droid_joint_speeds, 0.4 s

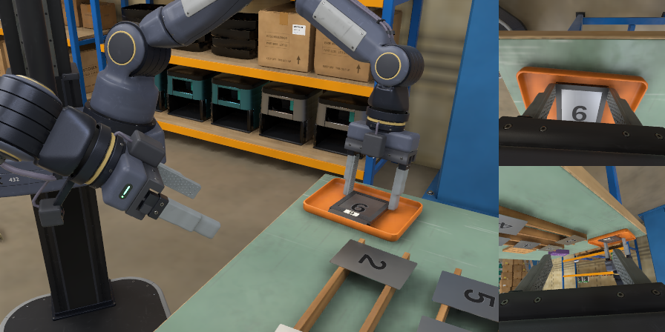R joints -2 75 50 49 -21 52 -62, 631 165 130, 5 80 -60, -100 6 0, 88. L joints 43 44 14 64 -17 63 -87, 516 508 18, 10 -17 -98, 85 52 0, 74. Torso joints 502. Camera 1144 28 437, -84 33 -43, 37 93 0

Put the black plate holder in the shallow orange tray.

[0.00, 0.00, 0.00, 0.00, 0.00, 0.00, 0.00, 0.20, 0.00, 0.00, 0.00, 0.00, 0.00, 0.00, 0.00, 0.24, 0.000]
